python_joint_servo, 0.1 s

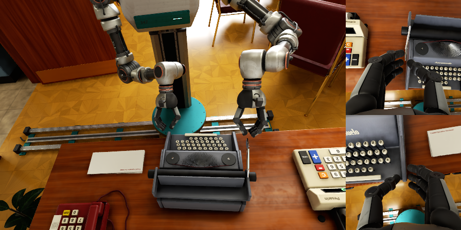R joints 20 -5 -52 101 -17 -97 143, 564 -2 87, 58 -5 -81, -8 -100 0, 16, tips 0 -16 144, 23 17 146, 0 18 146, -23 18 146. L joints 51 45 -40 93 -133 75 -64, 696 301 197, 60 -5 -80, -9 -100 0, 7, tips 0 17 145, 23 -7 145, 0 -7 145, -23 -7 145. Torso joints 706. Camera 1149 105 851, -64 -8 -76, 0 99 -11
right.servo_j([0.357, -0.088, -0.903, 1.757, -0.295, -1.692, 2.492])
right.gripper.move(0.016)
right.move_thumb(0.000, -0.016, 0.144)
right.move_index(0.023, 0.017, 0.146)
right.move_middle(0.000, 0.018, 0.146)
right.move_ring(-0.023, 0.018, 0.146)
left.servo_j([0.884, 0.792, -0.705, 1.630, -2.325, 1.312, -1.117])
left.gripper.move(0.007)
left.move_thumb(0.000, 0.017, 0.145)
left.move_index(0.023, -0.007, 0.145)
left.move_middle(0.000, -0.007, 0.145)
left.move_ring(-0.023, -0.007, 0.145)
torso.move(0.706)

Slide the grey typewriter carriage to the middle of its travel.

right.servo_j([0.339, -0.093, -0.945, 1.863, -0.363, -1.770, 2.486])
right.gripper.move(0.045)
right.move_thumb(0.000, -0.034, 0.145)
right.move_index(0.023, 0.034, 0.147)
right.move_middle(0.000, 0.033, 0.147)
right.move_ring(-0.023, 0.033, 0.147)
left.servo_j([0.870, 0.858, -0.667, 1.768, -2.313, 1.343, -1.059])
left.gripper.move(0.037)
left.move_thumb(0.000, 0.032, 0.145)
left.move_index(0.023, -0.026, 0.146)
left.move_middle(0.000, -0.026, 0.146)
left.move_ring(-0.023, -0.026, 0.146)
